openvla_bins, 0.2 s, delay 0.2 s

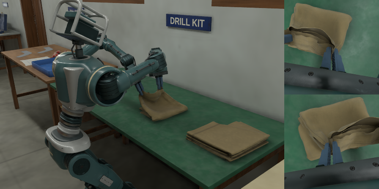R 110 -44 1750, 13 98 13, -82 18 -55, 7. L 0 -11 1675, 40 86 30, -73 50 -47, 6. Base. Camera 1519, -4 -94 -35

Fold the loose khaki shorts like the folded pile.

128 128 128 128 128 128 16 128 128 128 128 128 128 16 128 134 128
